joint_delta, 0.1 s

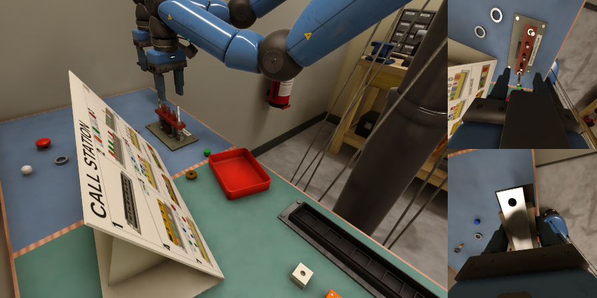R joints 7 45 56 0 -101 -140, 677 -294 157, 0 0 -100, -74 -67 0, 58. L joints -30 37 71 0 -109 -14, 562 -65 154, -1 1 -100, -70 -72 0, 50. Torso joints 800. Base. Camera 404 579 440, -1 -80 -60, -100 -2 5

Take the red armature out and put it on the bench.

R499498508500495501490 L493523422498562476500 B500500500
